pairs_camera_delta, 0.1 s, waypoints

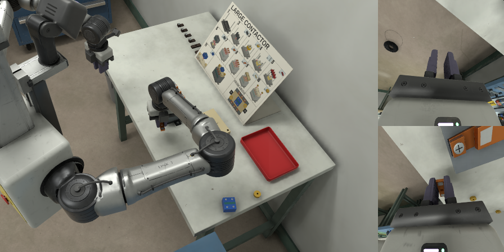R -104 -18 1378, -9 58 81, 96 -15 22, 15. L -326 -221 1380, -9 58 81, 74 58 -34, 18. Base. Camera 1188, 9 -58 -81

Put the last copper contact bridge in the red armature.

R: position x=+14 y=-47 z=-14 rotation rx=-1.4 ry=+8.8 rz=+12.1 grip=-8 | L: position x=+0 y=+0 z=+1 rotation rx=+0.2 ry=+0.2 rz=-0.1 | base forward=+0 left=+0 turn_left=+0.0
